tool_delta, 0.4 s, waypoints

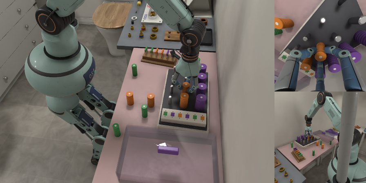R 151 713 669, -1 100 -1, 100 1 8, 23, tips 0 -19 146, 17 10 146, -17 10 146. Base. Camera 814, -5 74 67, 100 7 0

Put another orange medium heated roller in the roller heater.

R500500500500500500513t500492500i507504500m494504500
